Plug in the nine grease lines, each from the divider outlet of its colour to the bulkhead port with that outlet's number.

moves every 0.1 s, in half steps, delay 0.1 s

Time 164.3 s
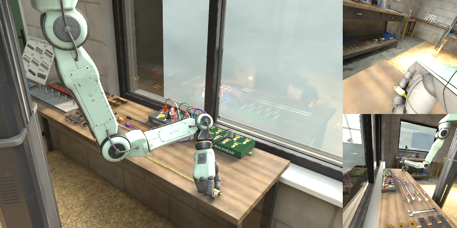C525 R544685472532594488465500406009t522536629i524575631m508553590r486549580e454633475

Ri501495500
Rt500502500i500495500
Rt500499499i500499499
Rt500501498i500498498m500500497r500500498
R500498500m500499496r500500496
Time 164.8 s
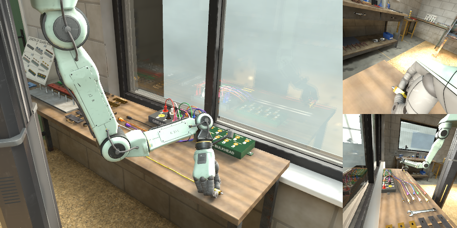C525 R544685472532594488465500406004t522539629i524570631m508553590r486549580e454633475

R500496500t500504499i500496499
R500492500m500500496r500500496
R500486500t501504499i501496499m500500496r500500497
R500478500t501504499m500500496r500500497
R500472500t501503499m500500496r500501497
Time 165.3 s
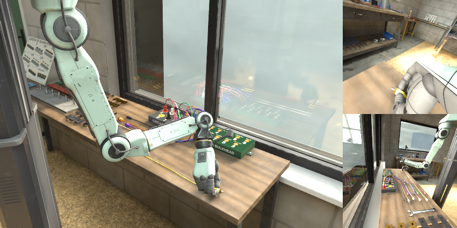C525 R544683472532594488465500406001t522540628i525568630m508552584r486549574e454633475

R500478500i500497499r500501497
R500490500m500501498
Rr500501499
R500500500
hold
R498488503497492500500t501506498i501495498
